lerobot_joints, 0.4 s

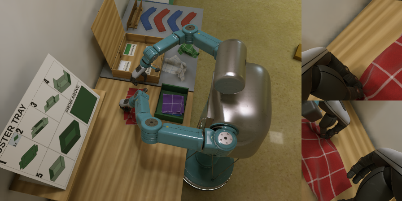R joints 86 42 -81 97 70 -64 22, 560 -157 108, -12 -8 -99, 81 56 -14, 45, tips 15 17 124, 21 77 125, 4 77 126. L joints 98 7 -117 77 54 -58 92, 599 15 28, -2 0 -100, -100 -4 2, 0, tips 16 -37 125, 21 -48 125, 7 -47 125. Torso joints 252. Base. Camera 283 638 1256, 13 -50 -85, -97 -25 0
{"right_j1.pos": 86.1, "right_j2.pos": 42.1, "right_j3.pos": -81.0, "right_j4.pos": 96.8, "right_j5.pos": 69.7, "right_j6.pos": -63.6, "right_j7.pos": 21.6, "right_grip.pos": 47, "right_thumb_x.pos": 15.1, "right_thumb_y.pos": 17.0, "right_thumb_z.pos": 124.4, "right_index_x.pos": 21.3, "right_index_y.pos": 76.9, "right_index_z.pos": 125.4, "right_middle_x.pos": 4.2, "right_middle_y.pos": 77.0, "right_middle_z.pos": 125.6, "left_j1.pos": 98.2, "left_j2.pos": 6.8, "left_j3.pos": -116.7, "left_j4.pos": 76.9, "left_j5.pos": 54.1, "left_j6.pos": -58.1, "left_j7.pos": 92.1, "left_grip.pos": 0, "left_thumb_x.pos": 16.2, "left_thumb_y.pos": -37.4, "left_thumb_z.pos": 124.6, "left_index_x.pos": 21.4, "left_index_y.pos": -48.0, "left_index_z.pos": 124.9, "left_middle_x.pos": 6.8, "left_middle_y.pos": -46.7, "left_middle_z.pos": 124.9, "t1.pos": 252.4, "forward.pos": 0.0, "left.pos": 0.0, "turn_left.pos": 0.0}

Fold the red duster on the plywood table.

{"right_j1.pos": 86.1, "right_j2.pos": 42.0, "right_j3.pos": -81.0, "right_j4.pos": 96.8, "right_j5.pos": 69.6, "right_j6.pos": -63.5, "right_j7.pos": 21.6, "right_grip.pos": 47, "right_thumb_x.pos": 15.3, "right_thumb_y.pos": 17.5, "right_thumb_z.pos": 124.4, "right_index_x.pos": 21.3, "right_index_y.pos": 76.5, "right_index_z.pos": 125.3, "right_middle_x.pos": 4.2, "right_middle_y.pos": 76.5, "right_middle_z.pos": 125.6, "left_j1.pos": 100.8, "left_j2.pos": 9.1, "left_j3.pos": -116.0, "left_j4.pos": 81.8, "left_j5.pos": 53.9, "left_j6.pos": -58.3, "left_j7.pos": 90.3, "left_grip.pos": 1, "left_thumb_x.pos": 18.5, "left_thumb_y.pos": -67.5, "left_thumb_z.pos": 110.7, "left_index_x.pos": 18.6, "left_index_y.pos": -29.5, "left_index_z.pos": 115.6, "left_middle_x.pos": 4.8, "left_middle_y.pos": -37.5, "left_middle_z.pos": 119.5, "t1.pos": 252.5, "forward.pos": 0.0, "left.pos": 0.0, "turn_left.pos": 0.0}
